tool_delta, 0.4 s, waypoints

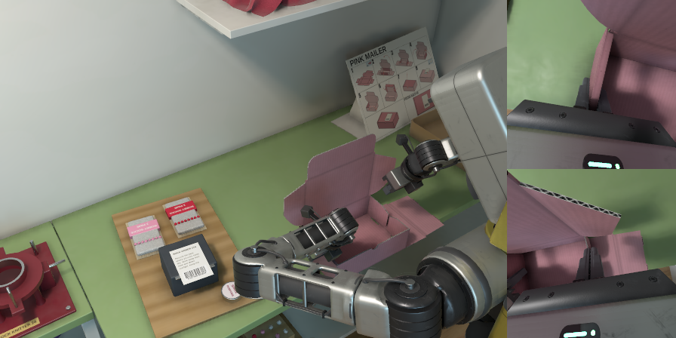R 354 934 1066, -26 87 41, 85 0 53, 1. L 144 1037 922, -22 91 36, 85 0 52, 9. Base. Camera 1060, -1 63 78, 100 2 0

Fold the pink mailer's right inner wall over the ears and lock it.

R561523532500503500499 L499500510500503499491 B500500500
